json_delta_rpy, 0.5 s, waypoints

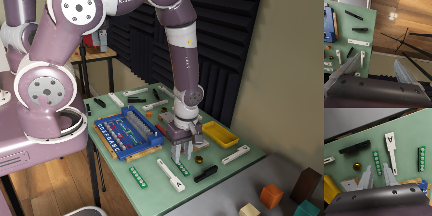R 383 -249 48, 0 0 -100, -100 10 0, 32. L 362 382 234, 0 0 -100, 0 100 0, 94. Base. Camera 16 -668 541, 48 71 -50, 84 -54 5

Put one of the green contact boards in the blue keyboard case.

{"right": {"position": {"x": 1.0, "y": 0.7, "z": -32.9}, "rotation": {"roll": 0.0, "pitch": 0.1, "yaw": 0.5}}, "left": {"position": {"x": 0.1, "y": -0.2, "z": -0.5}, "rotation": {"roll": 0.0, "pitch": 0.1, "yaw": 0.0}}, "base": {"forward": 0.1, "left": 0.0, "turn_left": 0.0}}
